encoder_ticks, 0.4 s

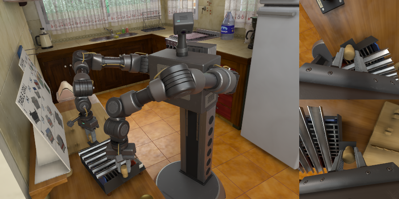R joints 107 28 -116 98 -71 13 -28, 545 -231 123, 0 0 -100, 12 -99 0, 29. L joints 112 2 -128 80 -57 28 25, 587 85 137, 0 0 -100, 60 -80 0, 29. Torso joints 682. Base. Camera 954 646 785, -62 -64 -45, -68 73 -8
3263,2365,732,3159,1245,2191,1725,29,3320,2075,596,2956,1396,2364,2330,29,682,0,0,2048

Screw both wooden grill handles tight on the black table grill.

3257,2368,743,3152,1236,2194,2295,25,3329,2065,571,2952,1420,2380,1763,25,682,0,0,2048
